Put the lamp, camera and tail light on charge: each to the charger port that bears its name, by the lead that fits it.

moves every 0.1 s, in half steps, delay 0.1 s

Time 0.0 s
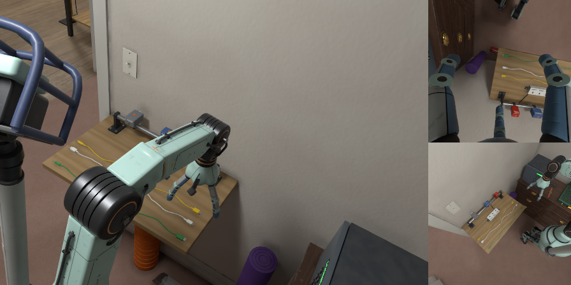C542 R525711421501600501434500575142t500418647i571541647m429541647e475637350

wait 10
B500501501
B500504503
B500509505
B501513508
B501517511
B501521514
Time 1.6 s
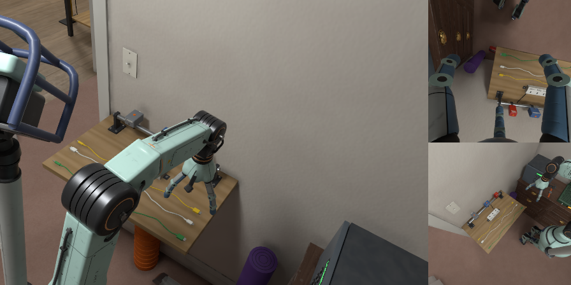C542 R521711424500600501433500574142t500418647i571541647m429541647e473637353

B500524515
B500528517
B501531519
B501533521
B501534522
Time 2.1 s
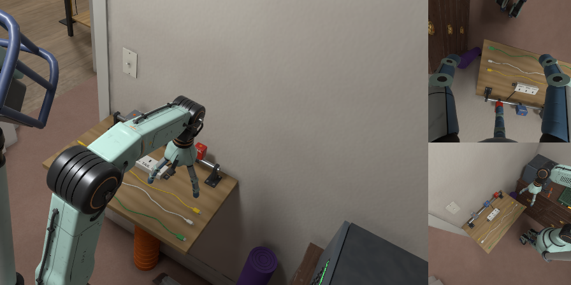C542 R507711438500600501428500570142t500418647i571541647m429541647e463637364

B501535523
B500537524
B500538524
B501538524
B501537524
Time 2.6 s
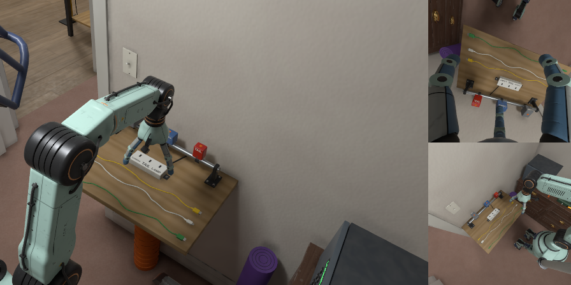C542 R484711456500600501422500563142t500418647i571541647m429541647e447637378

B501536523
B501534522
B500532521
B500530520
B501528518
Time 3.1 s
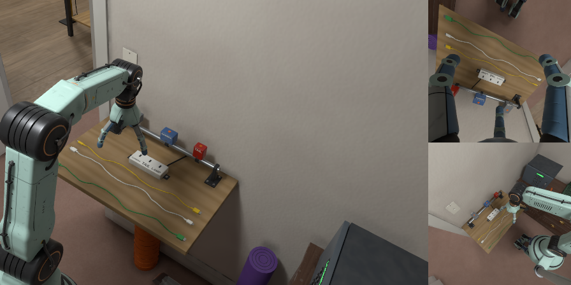C542 R461711472500600501417500556142t500418647i571541647m429541647e431637391

B501525515
B501521513
B500516511
B500512508
B500508505
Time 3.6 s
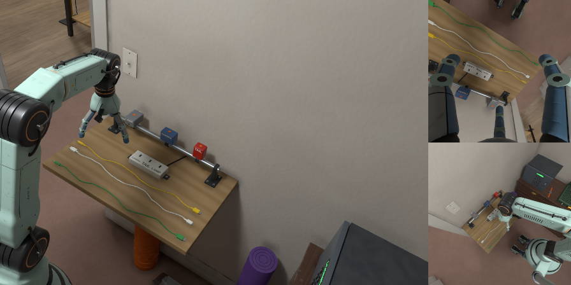C542 R445711481500600501414500551142t500418647i571541647m429541647e420637399

B500505503
hold
hold
R503500499500502500500t500501500i499500500m501500500
R505504499500510500500t500512500i490494500m510494500
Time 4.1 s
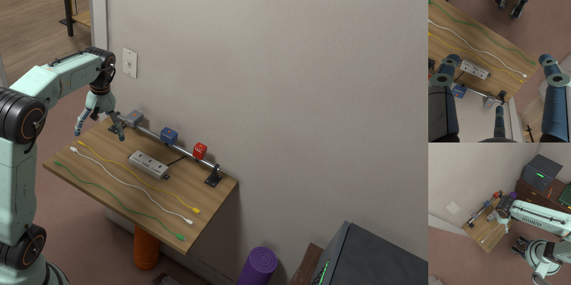C542 R442711483500600501414500550142t500418647i571541647m429541647e417637400

R512508495500520500500
R523512493500532500500t500510499i491495499m509495499
R531516490497546501500t500507499i491495499m509495499
R540522487497562501500t500506500i490495500m510495500
R549526484498572499500t500505500i490494500m510494500
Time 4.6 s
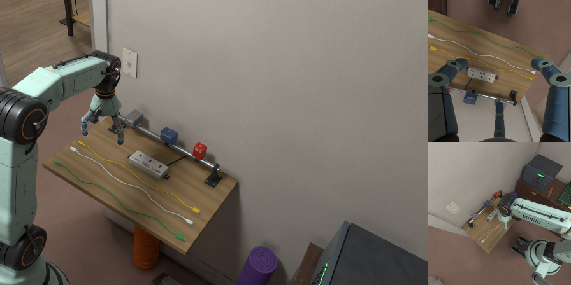C542 R447713481500600500428500570118t500432646i558533647m442533647e418637401

R551528484498576499500t500506500i489494500m511494500
R550528483497578498500t500507500i490494500m510494500
R550526483497576498500t500508500i490494500m510494500
R551526484498574499500t500509500i490494500m510494500
R549526484498572499500t500509500i490494500m510494500
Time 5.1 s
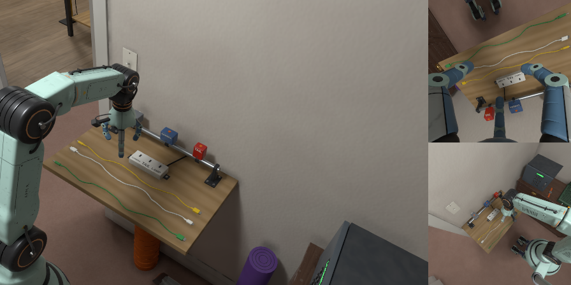C542 R461721477499600498493502600087t500443647i542525647m458525647e421639404

R546526485498570499500t500509500i490494500m510494500
R547526483498572496500t500511500i490494500m510494500
R550526483498574496500t500512500i489494500m511494500
R551528484499578497500t500512500i489494500m511494500
R551528484498576499500t500512500i489494500m511494500
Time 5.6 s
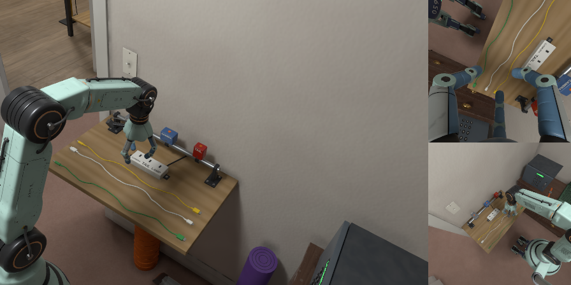C542 R474728472498600497559503581053t500459647i527516647m473516647e426640407

R550526483497572498500t500512500i489494500m511494500
R546526485498570496500t500512500i489493500m511493500
R549526484500572496500t500512500i495497500m505497500
R551528484499574497500t500512500i495497499m505497499
R552528482499576497500t500512500
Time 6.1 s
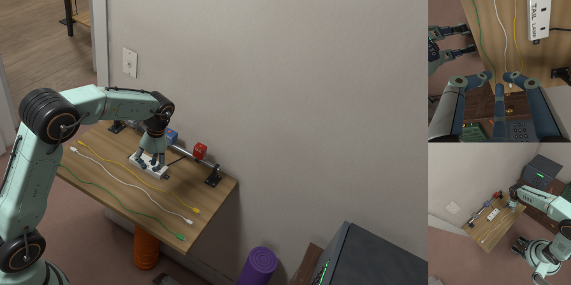C542 R488736468498600498597503524018t500478647i512507647m488507647e433643410

R552528482499576497500t500506497i488493494m512493494
R550526483499572497500t500504500i498499500m502499500
R547526483500570496500t500509496i490494494m510494494
R549528484500572496500t500501502i502502502m498502502
R550528483499572497500t500505497i492496495m508496495
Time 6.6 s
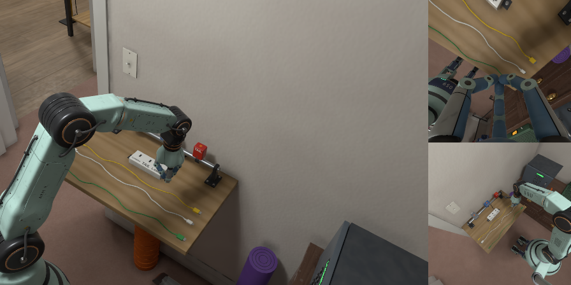C542 R502743463498600499589501454000t500491645i507503645m493503645e442647413

R547536483499568497500t500499501i502502502m498502502
R539542488500558496500
R526550492502538497500
R515558495501522498500i501501500m499501500
R506556497
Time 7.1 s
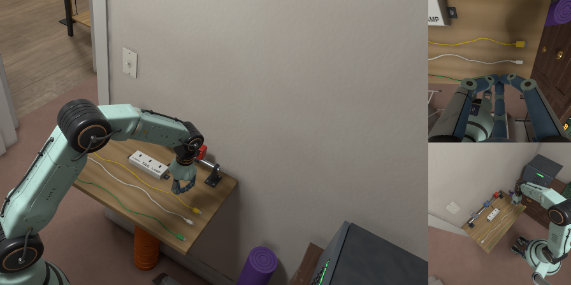C542 R513754459499600500551500414003t500490647i508505647m492505647e450652415

R503548499
R500536500
R500524500
R498512499
R498504499
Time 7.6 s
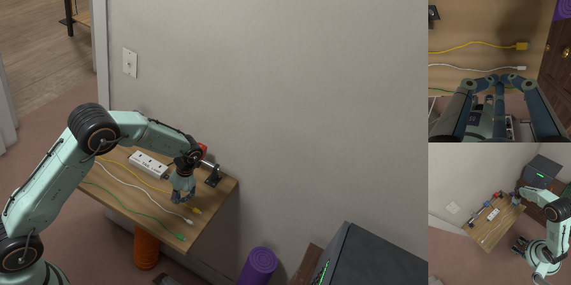C542 R514766459500600500547500412004t500490647i509505646m491505646e454656418

R500500500
hold
R500502500t500505500i496498500m504498500
R497510501500496500500
R494520499500488500500t500505500i496497500m504497500
R489534498500478500500t500503498i497498498m503498498
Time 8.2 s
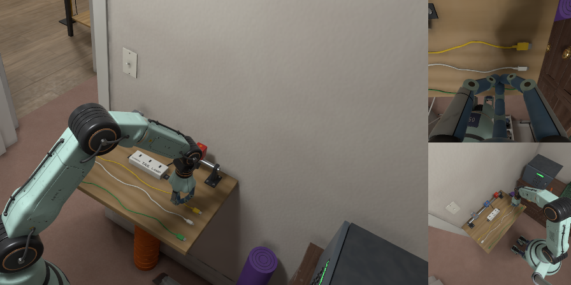C542 R514767459500600500548500412000t500493647i507505647m493505647e455657418

R487544499500472500500t500505497i494496496m506496496
R487546499500472500500t500506497
R488542500500476500500i494496497m506496497
R491534499500484500500
R496526500500490500500
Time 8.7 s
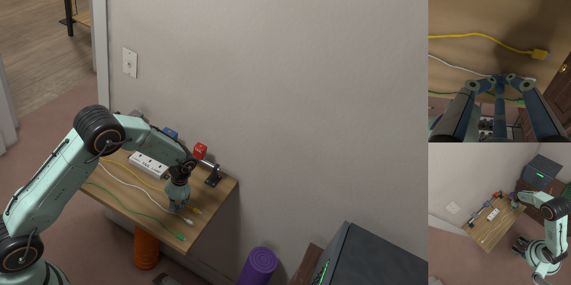C542 R511778459500600500567500426000t500493647i507504647m493504647e457660421

R497516501
R499510502
R500504500
hold
Rt500506497i493495496m507495496
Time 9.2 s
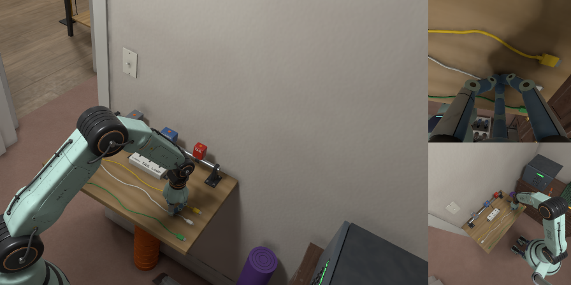C542 R510782459500600500570500429000t500493647i507504647m493504647e458661422

hold
hold
R500502500
R500504500
hold
Rm507496496
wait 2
R510502494
R521502487500502500500
R538502478
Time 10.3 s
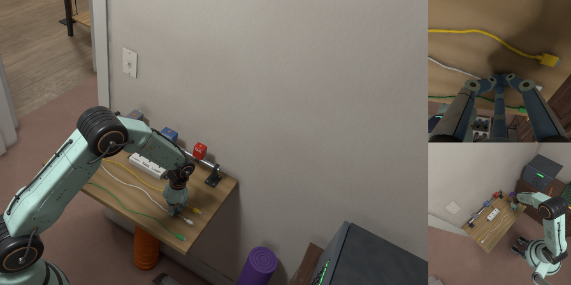C542 R511783458500600500570500429000t500493647i506504647m494504647e459662422

R555502470500502500500i493496496
R566502462500504500500
R571502458500506500500
R568502459
R561504464501504498500
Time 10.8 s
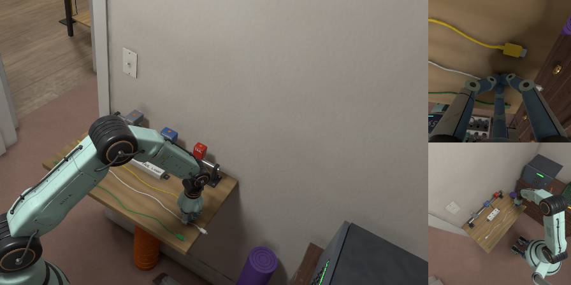C542 R526783450500600500568500426000t500493647i506504647m494504647e466666419

R543502474
R528502484
R514502492
hold
hold
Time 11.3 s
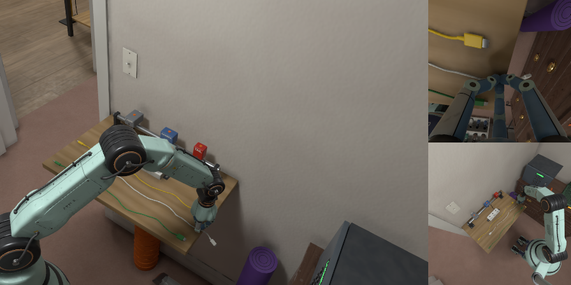C542 R536783444500600500566500425000t500493647i506504647m494503646e472669416

hold
hold
Rt500501498i499499498m501499498
Rt500492499i507503499m493504499
Rt500487499i511506500m489507500
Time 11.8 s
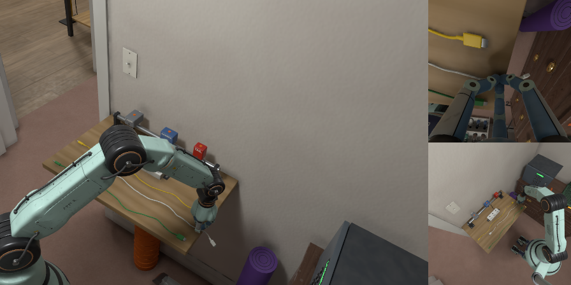C542 R536783443500600500566500425000t500493647i506504647m494503646e472669416

Rm489507501
Ri507504501m493504501
hold
Ri503502500
hold
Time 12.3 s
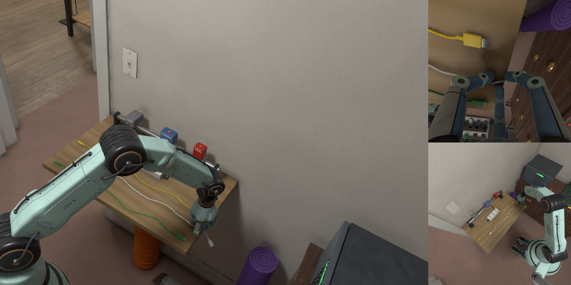C542 R536783444500600500566500425024t500480646i517510646m482510646e472669416

R500494500
R503488499500504500500i500500501
R508484495500516500500i499500500
R514484492500530500500
R523486485498550499500
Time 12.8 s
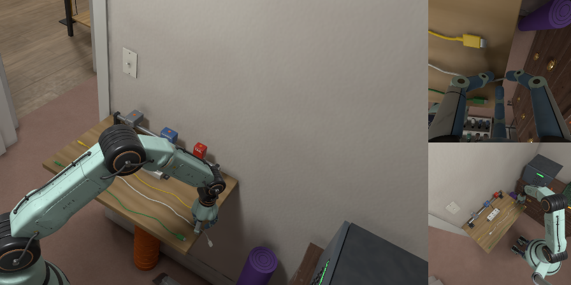C542 R537781443500600500562500422025t500480646i518511647m482510646e471669415

R530492481498564499500
R531494479499568497500
R527496481499562497500
R520498486500544500500
R514498492500528500500
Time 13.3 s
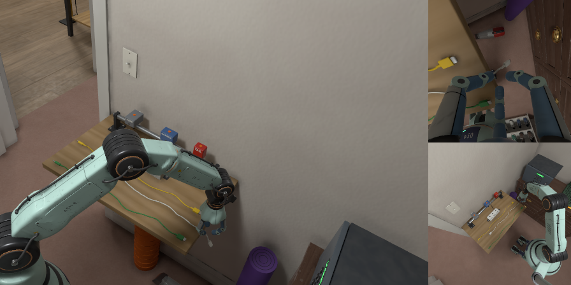C542 R544778438501600499512499401025t500480646i518511646m482510646e474670413

R506498497498514499500
hold
hold
hold
R500502500
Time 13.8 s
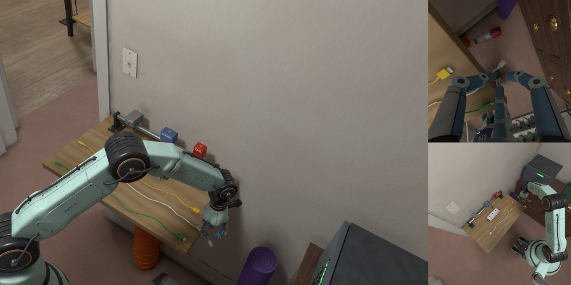C542 R546778437501600499498499400025t500480646i518511646m482510646e475671412

R502512501
R502526501499502497500
R502542501498504496500
R501552503496506495500
R502550501
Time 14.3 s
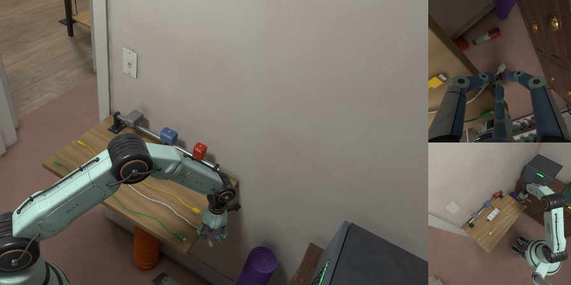C542 R546785437503600497496498400025t500480646i518511646m482510646e477674414

R503538499498502499500
R503524499
R500516500
hold
hold
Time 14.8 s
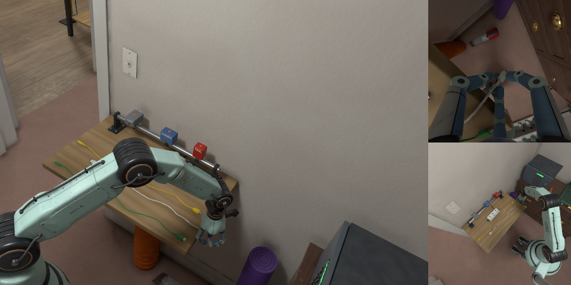C542 R547793438504600496495496400025t500480646i518511646m482510646e479679415

hold
Rt500504500i496497500m504498500
hold
Rt500504500i496497500m504498500
Rt500504500i496497500m504498500
Rt500504500i496498500m504498500
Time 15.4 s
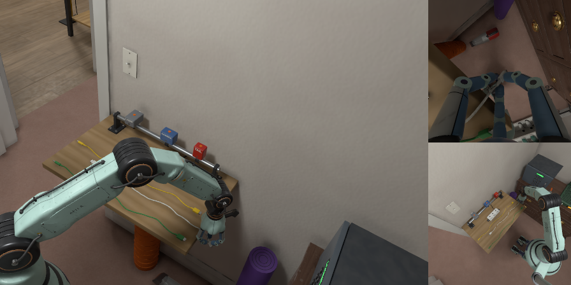C542 R547793438504600496495496400016t500484646i514508647m486508647e479679415

Rt500504500i496498500m504497500
Rt500504500i495498500m504497500
Rt500504501i495497500m505497500
Ri495497500m501500500
Rt500502499i497498498m504498498
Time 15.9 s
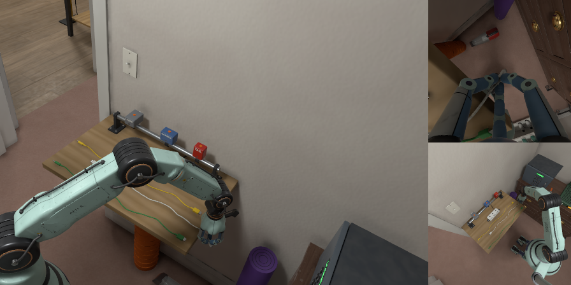C542 R547793438504600496495496400006t500489647i509505648m490506648e479679415

Rt500505496i493496495m508495495
Ri494497495
Rt500504498i495497497m507496497
hold
hold
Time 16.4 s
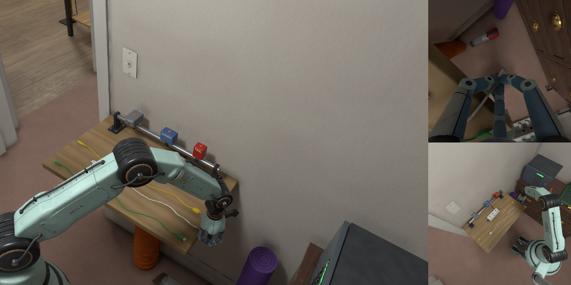C542 R547793438504600496495496400004t500490646i508504646m491505647e479679415

R500498500t500505498i494496497m507496496
R500492500i493496497m508496496
R503478499t500506497
R503464499i493496496m508495495
R502444501
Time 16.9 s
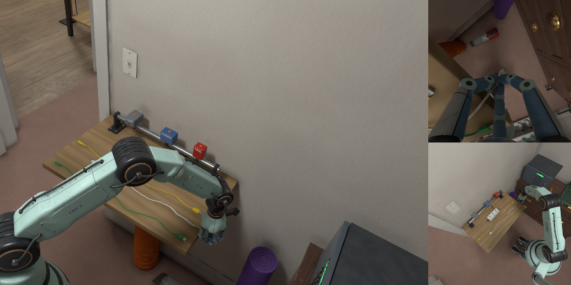C542 R547790437504600496495496400003t500490647i507504647m491505647e479677415

R500428504499498497500i493496496
R494426515502492492500t500506497
R484428528506484490500m509495495
R473430547507476483500i492496496
R462430561509470480500t500507497i492496495
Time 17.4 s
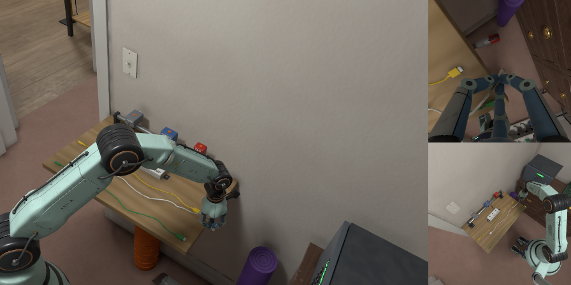C542 R545771442511599500503499400003t500490646i507503646m492505647e470667413

R455430569511466477500
R454432570512464472500
R459438566512464472500
R461444563511464474500
R457452558507460472500
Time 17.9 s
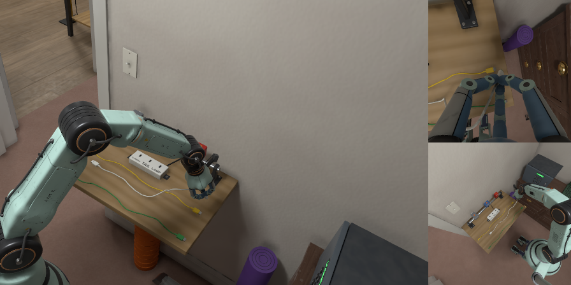C542 R534752461533593517536504407001t500490647i505503645m492505647e451651412

R451460555504454470500
R443474554505452468500
R436486553506456466500
R430492552510464467500
R425494556517470471500
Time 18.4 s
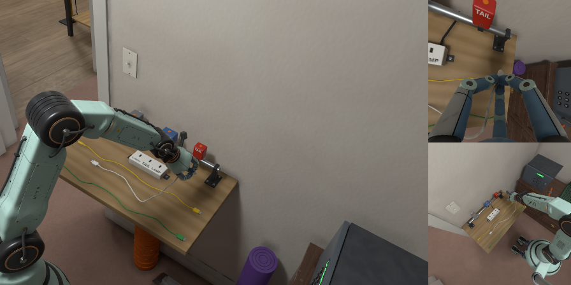C542 R519744477549579538570491429001t500490647i505503645m492505647e436644409

R419494559518470469500
R418496561516470465500
R424504558508466463500
R431512555501462463500
R441524549495464469500
